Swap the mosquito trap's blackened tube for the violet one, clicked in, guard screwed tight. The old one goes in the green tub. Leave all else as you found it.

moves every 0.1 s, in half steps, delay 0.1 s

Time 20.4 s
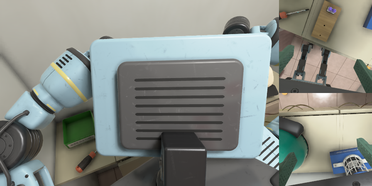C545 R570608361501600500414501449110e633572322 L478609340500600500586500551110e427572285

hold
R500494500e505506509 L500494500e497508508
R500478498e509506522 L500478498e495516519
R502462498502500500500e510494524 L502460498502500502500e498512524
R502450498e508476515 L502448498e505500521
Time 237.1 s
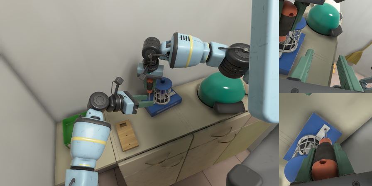C545 R505629385498599510400497510031e581581362 L504621356586536536546476414044e456617261

R500498500504388490500
R500498500504388490500e498496498
R500500500504396490500
R500504500503434494500
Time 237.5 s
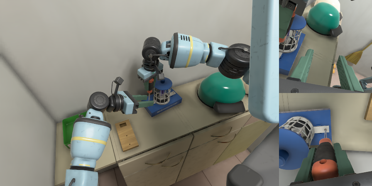C545 R505629385498599510434506425031e581581362 L504621356586536536546476414044e456616261

R500510500
R500506500
hold
hold
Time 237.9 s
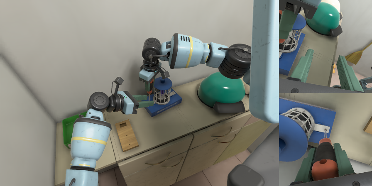C545 R505630385498599510441507419031e581582362 L504621356586536536546476414044e456617261

hold
R500504500497548504500
R500504500497594508500
R500504500494610509500
R500504500494614509500
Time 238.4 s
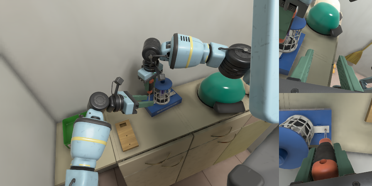C545 R505630385498599510412503452031e581582362 L504621356586536536546476414044e456617261

R500504500496616510500
R500504498496614510500
R500504498496614510500
R500504500494614509500
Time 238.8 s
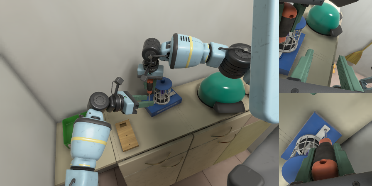C545 R505630385498599510406495535031e581581362 L504621356586536536546476414044e456617261

R500504500494614509500
R500504498496614510500e500494500
R500504498496614510500
R500504500494614511500
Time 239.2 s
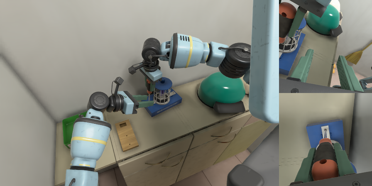C545 R505630385498599510466490593031e581580362 L504621356586536536546476414044e456617261

R500504500494614511500
R498504500494614509500
R498504500494614509500
R498504500496614510500
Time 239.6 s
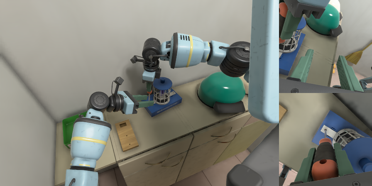C545 R505630385498600510549492587031e581580362 L504621356586536536546476414044e456617261

R498504500496614510500e497494495
R498504500496614510500
R500504500496612510500
R500504500496612512500
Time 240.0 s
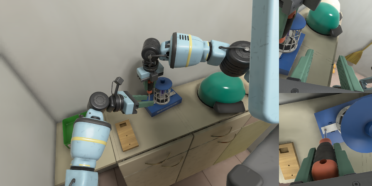C545 R505630385498599510595498530031e580578361 L504621356586536536546476414044e456617261

R500504500496612512500
R498504500496604510500
R498500500497560506500
R498494500498508500500
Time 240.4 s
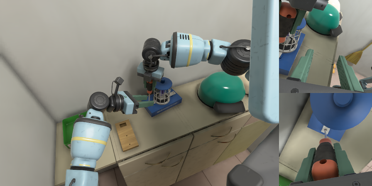C545 R505630385498599510584507446031e581577361 L504621356586536536546476414044e456617261

R500494500501456496500
R500496500503418494500
R500498500503398492500
R500500498504390490500
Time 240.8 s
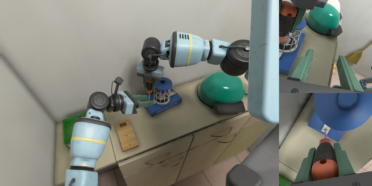C545 R505629385498600510599504484031e581578361 L504621356586536536546476414044e456617261

R500500500504388490500
R500498500504390490500
R500498500504390490500
R500500498504388490500e504496499
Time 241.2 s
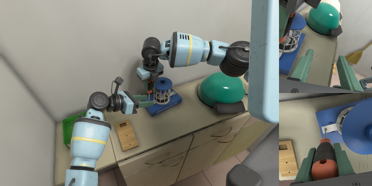C545 R505629385498600510577495563031e580579361 L504621356586536536546476414044e456617261

R500500500504386490500
R500498500504388490500
R500502500504388490500
R500500500504388490500
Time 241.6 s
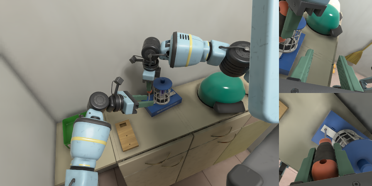C545 R505629385499600510502490600031e581579361 L504621356586536536546476414044e456617261

R502498500504388490500
R502498500504388490500
R500500500504388490500
R500500500504388490500
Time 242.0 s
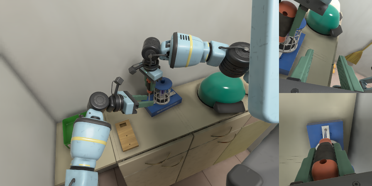C545 R505629385498600510426492567031e581580362 L504621356586536536546476414044e456617261

R500500500504388490500
R502500500504388490500
R502500500504388490500
R500498500504388490500
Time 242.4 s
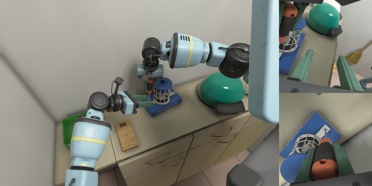C545 R505629385498599510400498499031e581581362 L504621356586536536546476414044e456617261

R498498500504388490500
R498500500504396490500
R500504500503436494500
R500508500500486498500
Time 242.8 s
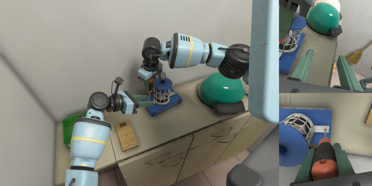C545 R505629385498600510438507422031e581582362 L504621356586536536546476414044e456617261

R502506500497544504500
R500504500497590508500
R500504500496610510500
R500504500496612510500
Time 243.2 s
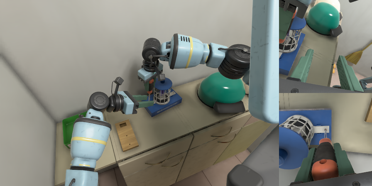C545 R505630385498599510412503453031e581582362 L504621356586536536546476414044e456617261

R500504500494612509500e502494498
R500504500494614509500
R500504498496616510500
R500504498496616510500
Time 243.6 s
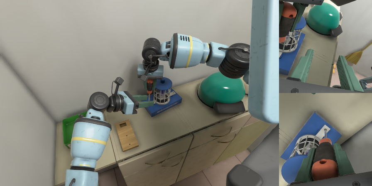C545 R505630385498599510406495535031e581581362 L504621356586536536546476414044e456617261

R500504500494614509500
R500504500494614511500
R500504498496614510500
R498504498496614510500
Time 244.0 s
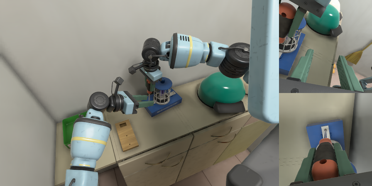C545 R505630385498599510456490589031e581581362 L504621356586536536546476414044e456617261

R498504500494614509500
R500504500494614511500
R500504500496612512500
R498504500496614510500e499492494
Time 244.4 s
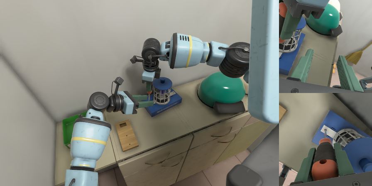C545 R505630385498599510549492587031e581580362 L504621356586536536546476414044e456617261

R498504500494614509500
R498504500494614509500
R498504500496612510500
R500504500496612510500
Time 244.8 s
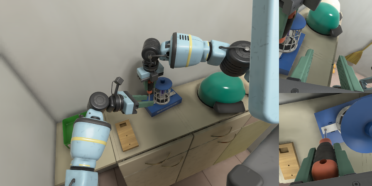C545 R505630385498600510598500520031e580578361 L504621356586536536546476414044e456617261

R500504500496614512500
R500504500496604510500
R498504500497566506500
hold
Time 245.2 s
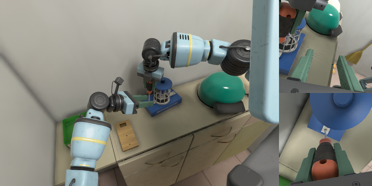C545 R505630385498599510584507445031e580577361 L504621356586536536546476414044e456617261

hold
hold
R500500500500494500500
R500494500500484500500
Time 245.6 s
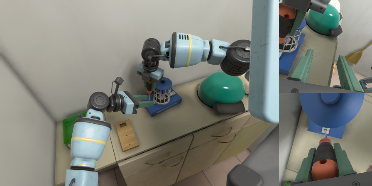C545 R505630385498599510581507442031e580577361 L504621356586536536546476414044e456617261

R500494500501450496500
R500496500503416492500
R500500498504398490500
R500498500504392490500
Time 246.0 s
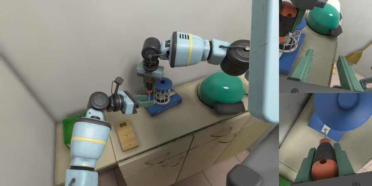C545 R505629385498600510599503484031e581578361 L504621356586536536546476414044e456617261

R500498500504390490500
R500498500504388490500
R500500500504388490500
R500500500504388490500
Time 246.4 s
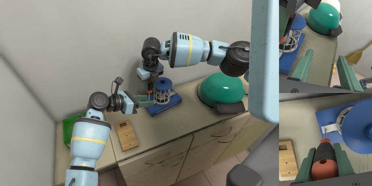C545 R505629385498599510577495563031e581579361 L504621356586536536546476414044e456617261

R500500500504388490500
R500500500504388490500
R500500498504388490500
R502498500504388490500
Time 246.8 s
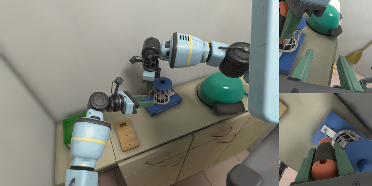C545 R505629385498599510502490599031e581580362 L504621356586536536546476414044e456617261

R502498500504388490500e502496500
R500500500504388490500
R500500500504388490500
R500502500504388490500
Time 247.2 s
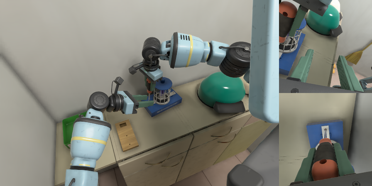C545 R505629385498599510426492567031e581580362 L504621356586536536546476414044e456617261

R500498500504388490500
R502498500504388490500
R502500500504388490500
R500500500504388490500
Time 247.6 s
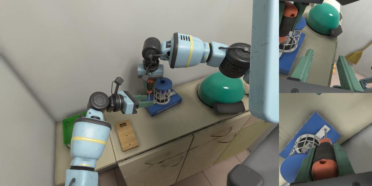C545 R505629385498600510400498499031e581581362 L504621356586536536546476414044e456617261

R498498500504388490500
R498498502504396490500
R500504500503434494500
R500510500502484498500
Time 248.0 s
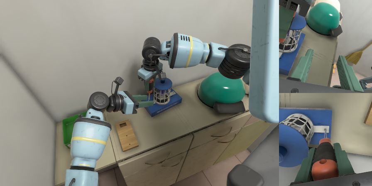C545 R505629385498600509438506422031e581582362 L504621356586536536546476414044e456617261

R502506500499544504500
R500504500497590508500
R500504500494608509500
R500504500494612509500
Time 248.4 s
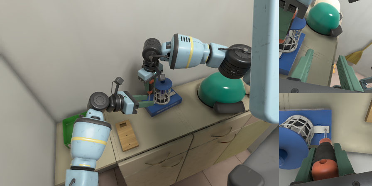C545 R505630385498599510412503453031e581582363 L504621356586536536546476414044e456617261

R500504498496614510500
R500504498496614510500e500492500
R500504500494612509500
R500504500494614509500
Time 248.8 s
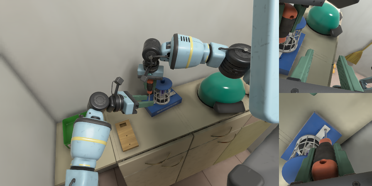C545 R505630385498599510407494535031e581581362 L504621356586536536546476414044e456617261

R500504500494614509500
R500504498494612509500
R498504498496612510500
R498504498496614510500
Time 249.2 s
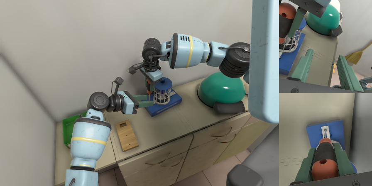C545 R505630385498599510466490594031e581580362 L504621356586536536546476414044e456617261

R498504500494612509500
R500504500494614511500
R500504500494614511500
R498504500494612509500
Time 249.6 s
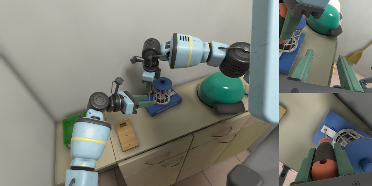C545 R505630385498599510549492587031e581580362 L504621356586536536546476414044e456617261

R498504500494614509500
R498504500496612510500e499490496
R500504500496612510500
R500504500496614510500
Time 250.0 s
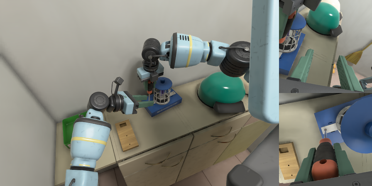C545 R505630385498599510598500520031e581578361 L504621356586536536546476414044e456617261

R500504500496612510500
R498504500496602510500
R498500500497560506500
R500494500498506500500
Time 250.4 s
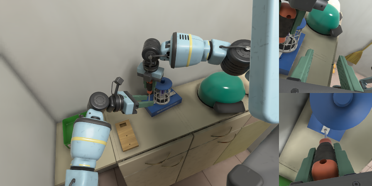C545 R505630385498599510587507450031e581577361 L504621356586536536546476414044e456617261

R500494500501454496500
R500496500503418494500
R500498500503398492500
R500498498504390490500
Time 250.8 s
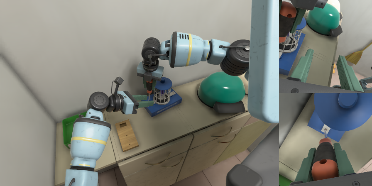C545 R505629385498600509599504484031e581578361 L504621356586536536546476414044e456617261

R500500500506388491500
R500500500504388490500
R500498500504388490500
R500500500504388490500
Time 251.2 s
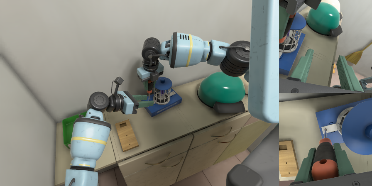C545 R505629385498600509577495564031e581579361 L504621356586536536546476414044e456617261

R500500500504388490500
R500500500504390490500
R500498500504388490500
R502498500504388490500
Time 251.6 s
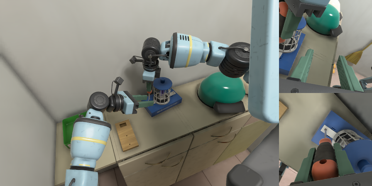C545 R505629385498600510513491599031e581580362 L504621356586536536546476414044e456617261

R502500500504388490500
R500500500504388490500
R500500500504388490500
R500500500504388490500
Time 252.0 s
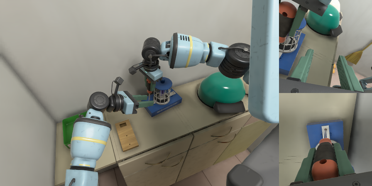C545 R505629385498600510426492567031e581581362 L504621356586536536546476414044e456617261

R500500500504388490500
R500498500504388490500
R500498500504390490500
R500498500504388490500
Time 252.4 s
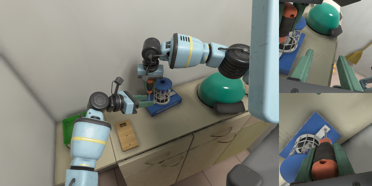C545 R505629385498600510400498499031e581582362 L504621356586536536546476414044e456617261

R500500500504388490500
R500500500504396490500
R500504500503434494500e500496500
R500508500
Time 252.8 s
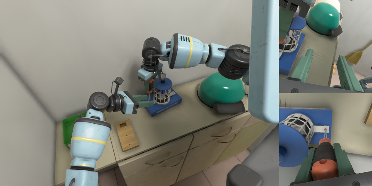C545 R505629385498600510438506422031e581582362 L504621356586536536546476414044e456617261

R502506500
hold
hold
hold
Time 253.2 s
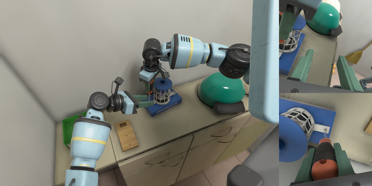C545 R505630385498599510441507419031e581582363 L504621356586536536546476414044e456617261

R500506500498540502500
R500508500497582506500
R500508500497596508500
R500508500495596507500
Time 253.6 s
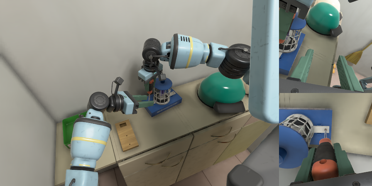C545 R505630385498599510415504447031e581582363 L504621356586536536546476414044e456617261

R500508500495598507500
R500508500495598507500
R500508500497598508500
R500508498497598508500
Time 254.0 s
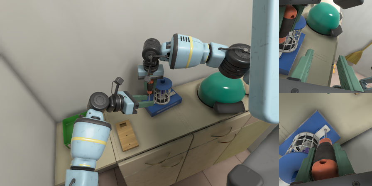C545 R505630385498599510400497508031e581582363 L504621356586536536546476414044e456617261

R500508498497596508500
R500508500495590507500
R500508500495558505500
hold
